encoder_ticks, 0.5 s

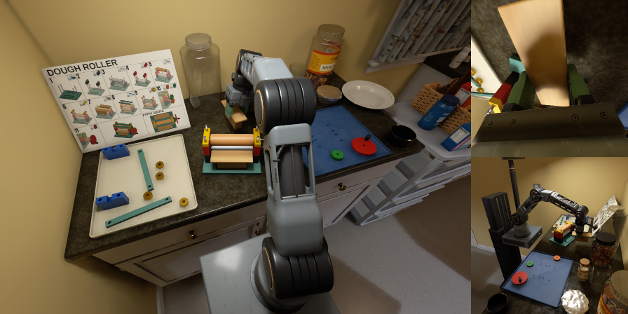R joints 11 39 71 14 75 -20, 599 -56 104, -2 24 -97, 9 -97 -25, 50. Torso joints 520. Base. Camera 12 142 602, 59 -20 -78, -32 -95 0
2169,2489,2855,2209,2900,1818,50,520,0,0,2048

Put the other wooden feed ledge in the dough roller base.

2166,2487,2856,2204,2975,1588,40,520,0,0,2048
